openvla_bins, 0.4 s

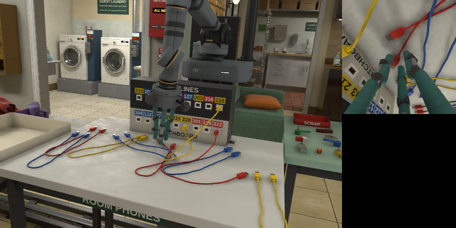R -38 86 1093, -13 90 42, 1 42 -91, 30. Base. Camera 396, 5 -96 -26

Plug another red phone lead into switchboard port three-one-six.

127 134 129 128 128 128 60 128 128 128
